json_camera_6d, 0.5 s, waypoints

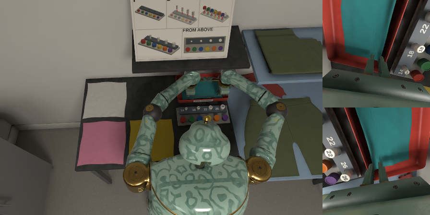R 350 -90 1334, -1 38 93, -5 -92 38, 13. L 160 -84 1330, 0 39 92, 5 92 -39, 13. Base. Camera 1197, 0 -46 -89
{"right": {"position": [0.350, -0.090, 1.334], "rotation": [-0.999, 0.038, -0.027, -0.046, -0.924, 0.379], "gripper": 0.013}, "left": {"position": [0.160, -0.084, 1.330], "rotation": [0.999, -0.047, 0.023, 0.053, 0.921, -0.385], "gripper": 0.013}, "base": [0.000, 0.000, 0.000]}

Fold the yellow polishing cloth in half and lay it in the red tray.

{"right": {"position": [0.350, -0.096, 1.316], "rotation": [-0.999, 0.038, -0.026, -0.045, -0.924, 0.379], "gripper": 0.013}, "left": {"position": [0.160, -0.090, 1.311], "rotation": [0.999, -0.047, 0.024, 0.053, 0.921, -0.386], "gripper": 0.013}, "base": [0.000, 0.000, 0.000]}
